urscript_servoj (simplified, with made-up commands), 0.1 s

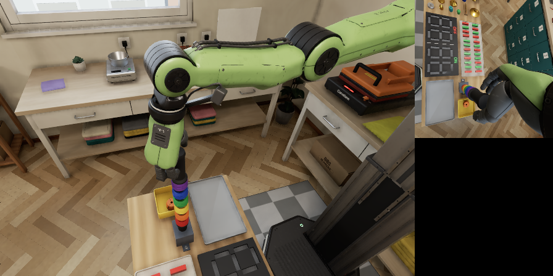R joints 77 -2 21 -92 -47, 684 -163 421, -31 -44 -84, 60 60 -53, 50, tips 15 14 125, 23 79 125, 6 79 126, -10 40 66. Torso joints 927. Base. Camera 772 172 815, -31 -65 -69, -92 38 5
servoj([1.3463, -0.0312, 0.3743, -1.6052, -0.8126])
rq_move(123)
set_thumb([0.015, 0.014, 0.125])
set_index([0.023, 0.079, 0.125])
set_middle([0.006, 0.079, 0.126])
set_ring([-0.010, 0.040, 0.066])
set_torso([0.927])
set_base([0.000, 0.000, 0.0000])

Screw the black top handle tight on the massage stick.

servoj([1.3247, -0.0529, 0.4140, -1.6718, -1.2956])
rq_move(125)
set_thumb([0.016, 0.014, 0.124])
set_index([0.024, 0.079, 0.126])
set_base([0.000, 0.000, -0.0003])
